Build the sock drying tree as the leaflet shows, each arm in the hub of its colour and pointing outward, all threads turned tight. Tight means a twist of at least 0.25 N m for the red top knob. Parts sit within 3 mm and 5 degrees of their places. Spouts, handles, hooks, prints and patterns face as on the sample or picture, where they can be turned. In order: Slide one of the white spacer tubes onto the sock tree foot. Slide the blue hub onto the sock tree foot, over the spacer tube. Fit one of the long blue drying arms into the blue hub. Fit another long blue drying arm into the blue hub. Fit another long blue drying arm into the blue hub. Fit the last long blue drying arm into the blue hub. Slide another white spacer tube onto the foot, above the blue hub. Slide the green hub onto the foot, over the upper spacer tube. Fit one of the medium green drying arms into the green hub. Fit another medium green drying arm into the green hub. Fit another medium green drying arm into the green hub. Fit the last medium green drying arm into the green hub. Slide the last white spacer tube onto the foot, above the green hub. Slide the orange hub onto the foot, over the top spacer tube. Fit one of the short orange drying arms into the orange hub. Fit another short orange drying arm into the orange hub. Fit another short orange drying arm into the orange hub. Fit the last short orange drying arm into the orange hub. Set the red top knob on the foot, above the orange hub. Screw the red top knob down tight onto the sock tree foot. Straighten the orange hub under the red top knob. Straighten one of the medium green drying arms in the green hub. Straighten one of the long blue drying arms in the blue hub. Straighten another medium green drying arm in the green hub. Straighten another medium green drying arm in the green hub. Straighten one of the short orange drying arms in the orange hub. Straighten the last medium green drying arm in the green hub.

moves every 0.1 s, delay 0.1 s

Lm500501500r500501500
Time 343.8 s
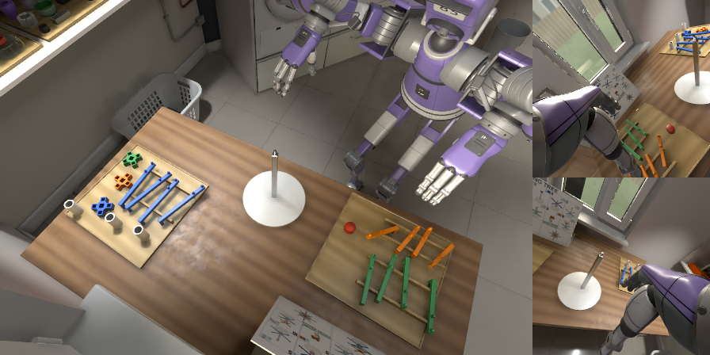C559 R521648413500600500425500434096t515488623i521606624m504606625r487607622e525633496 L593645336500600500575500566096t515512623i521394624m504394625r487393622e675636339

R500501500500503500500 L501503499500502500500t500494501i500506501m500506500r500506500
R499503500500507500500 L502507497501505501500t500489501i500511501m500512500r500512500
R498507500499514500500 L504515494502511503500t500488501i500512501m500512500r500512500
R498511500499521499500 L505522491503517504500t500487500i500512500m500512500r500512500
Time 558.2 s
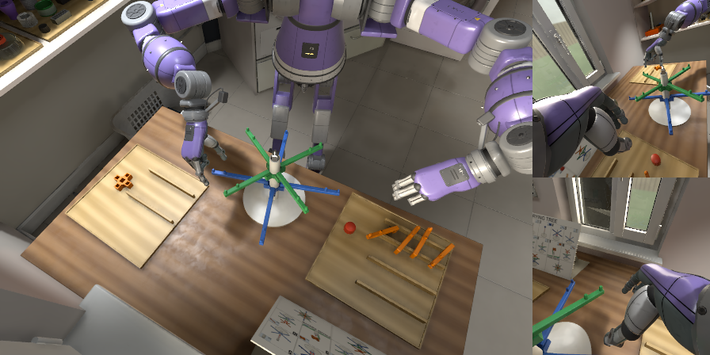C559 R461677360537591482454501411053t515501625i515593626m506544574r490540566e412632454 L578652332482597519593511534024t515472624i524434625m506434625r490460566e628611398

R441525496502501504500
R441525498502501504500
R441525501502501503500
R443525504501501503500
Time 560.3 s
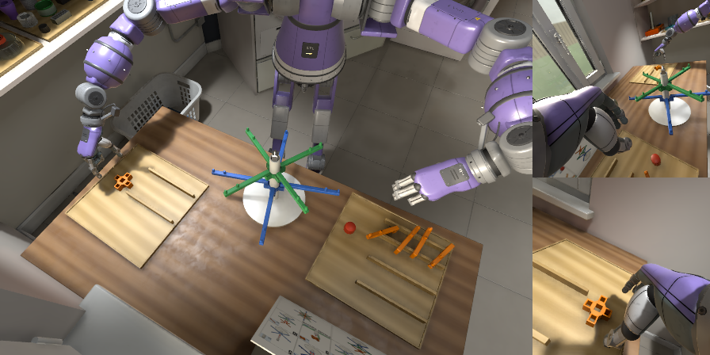C559 R370709387518598491452501413054t515500625i515594626m506544574r490540566e410632468 L578652332482597519593511534024t515472624i524434625m506434625r490460566e628610398

R504505496
R509510491
R514518485
R514523484
R511527487
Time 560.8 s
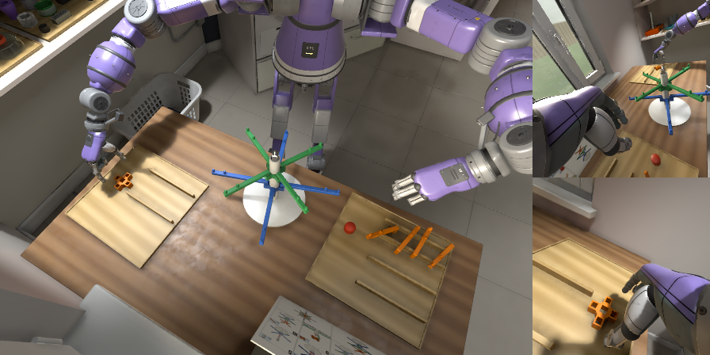C559 R373713384518598491452501413054t515500625i515594626m506544574r490540566e411634466 L578652332482597519593511534024t515472624i524434625m506434625r490460566e628610398

R505525494e505513487
R502519498
R500510500
R501505500
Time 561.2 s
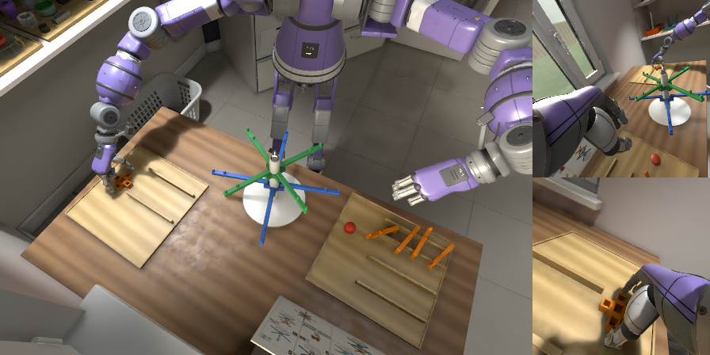C559 R376723380518598491452501412054t515500625i515594626m506544574r490540566e413640461 L578652331482597519593511534024t515472624i524434625m506434625r490460566e628611398

hold
hold
Rt500502500i500498500
Rt500504500i500496500
Rt500504500i500496500
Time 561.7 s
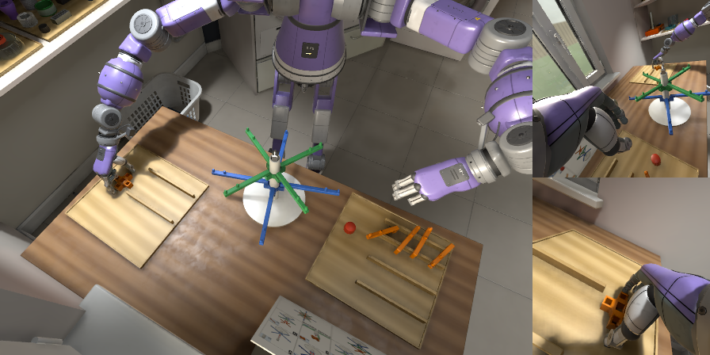C559 R377724380518598491452501413053t515501625i515593626m506544574r490540566e413641461 L578652332482597519593511534024t515472624i524434625m506434625r490460566e628610398

Rt500504500i500496500
Rt500504500i500496500
Rt500504500i500496500
Rt500504500i500496500
Rt500504500i500496500
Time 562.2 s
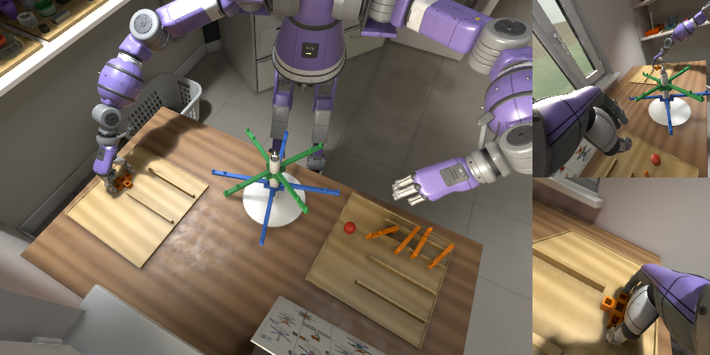C559 R377724380518598491452501413043t515507625i515586626m506544574r490540566e413641461 L578652332482597519593511534024t515472624i524434625m506434625r490460566e628611398

Ri500496500
Rt500501500i500498500
Rt500506500i500493500m500500499r500500499
Rt501512499i501488499m500500497r500500497
Rt501514499i501486499
Rt501516499i501485499m500500497r500500497
Rm500500497r500500497
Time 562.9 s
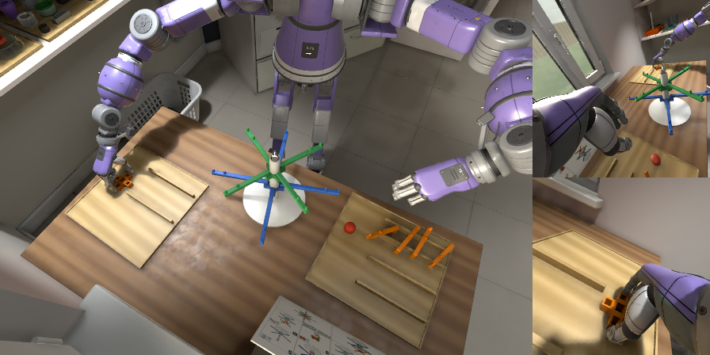C559 R377724380518598491452501413039t515509624i515583625m506544571r490540564e413641461 L578652332482597519593511534024t515472624i524434625m506434625r490460566e628610398

Rm500500497
Rm500500497r500500497
hold
R499496500m500500497r500501497
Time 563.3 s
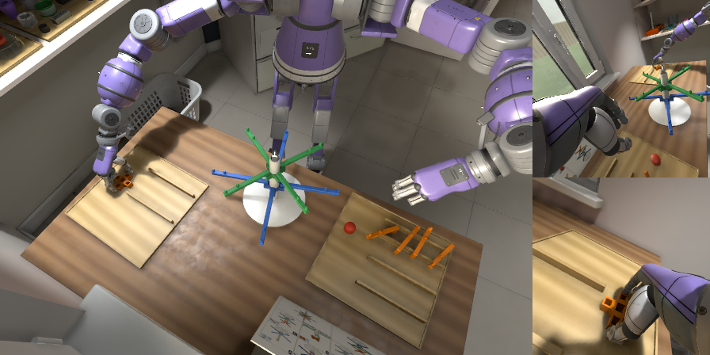C559 R377724380518598491452501413039t515509624i515583625m506544568r490540560e413641461 L578652332482597519593511534024t515472624i524434625m506434625r490460566e628610398

R500491500
R503484498500499500500
R509479494500497500500m500501497r500501498
R518476487500494500500
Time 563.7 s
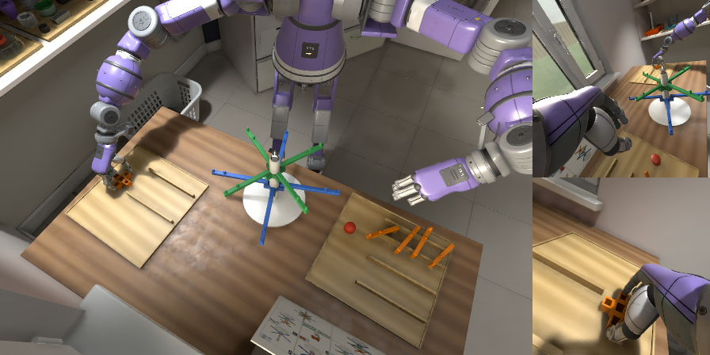C559 R377720380518598491452500412039t515509625i515583626m506544565r490541558e412639462 L578652332482597519593511534024t515472624i524434625m506434625r490460566e628611398

R528474480500492499500
R539474474500491499500
R546475472500490500500
R551474473500491500500
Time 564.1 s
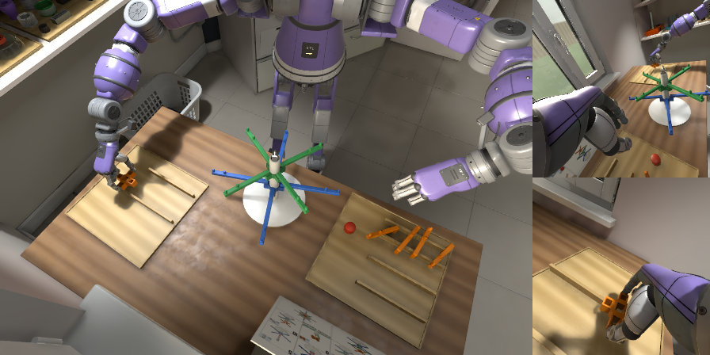C559 R388710373519598493461501408040t515509625i515583626m506545563r490542556e411634463 L578652332482597519593511534024t515472624i524434625m506434625r490460566e628610398

R553472476500492500500
R554471480500494499500
R555470483500495499500
R554470488500497499500e499492496
